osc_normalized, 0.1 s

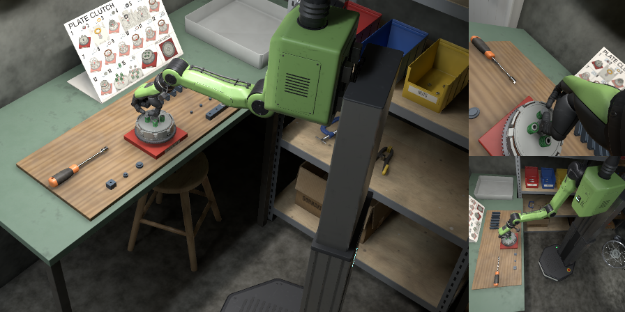R 585 -173 964, 0 0 -100, 100 -6 0, 4, tips 18 32 106, 19 59 108, 7 45 70, -10 42 62. Base. Camera -223 1238 2317, 24 -68 -69, -93 -37 4

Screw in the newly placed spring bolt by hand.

[0.000, 0.000, 0.000, 0.000, 0.000, 0.000, 0.95, -0.018, 0.005, 0.000, 0.016, -0.009, 0.002, 0.000, 0.000, 0.000, 0.000, 0.000, 0.000, 0.000, 0.000, 0.000]
